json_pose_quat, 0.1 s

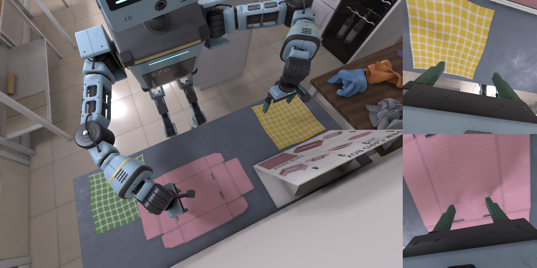R 660 -174 34, -1 21 -98, 100 2 0, 70. L 474 363 135, 0 0 -100, 0 -100 0, 110. Base. Camera 798 -92 819, -44 13 -89, 39 92 -6
{"right": {"position": [0.660, -0.174, 0.034], "rotation": [0.074, -0.698, -0.709, -0.072], "gripper": 0.070}, "left": {"position": [0.474, 0.363, 0.135], "rotation": [0.001, 1.000, 0.000, 0.001], "gripper": 0.110}, "base": [0.000, 0.000, 0.000]}

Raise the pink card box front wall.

{"right": {"position": [0.660, -0.174, 0.028], "rotation": [0.074, -0.698, -0.708, -0.072]}, "left": {"position": [0.474, 0.363, 0.136]}}
